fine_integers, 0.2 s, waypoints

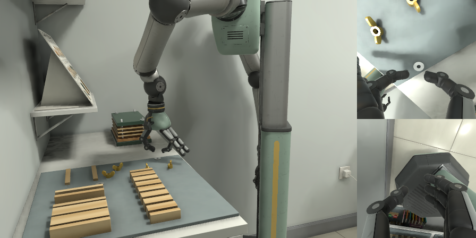R -99 -228 512, 1 0 -100, -71 71 -1, 31, tips 0 -25 145, 23 23 146, 0 24 147, -23 23 146. L 307 333 896, 0 -1 -100, 98 -20 0, 25, tips 0 23 129, 23 -102 129, 0 -20 131, -23 -100 131. Base. Camera 32 1357 1236, 19 -96 -21, -98 -19 -3
-9859,-22830,51166,-11957,28927,-117,3126,0,-2539,14503,2303,2314,14618,0,2357,14674,-2303,2345,14634,30728,33291,89612,24306,19802,-145,2525,0,2252,12886,2303,-10240,12898,0,-2043,13060,-2303,-10040,13117,0,0,0

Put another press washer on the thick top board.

-9864,-22816,51169,-11955,28926,-107,3048,0,-2555,14538,2303,2341,14675,0,2305,14629,-2303,2355,14629,30863,33160,89634,24303,19798,-138,2560,0,2210,12891,2303,-10244,12893,0,-2093,13054,-2303,-10313,12858,4,-11,-4
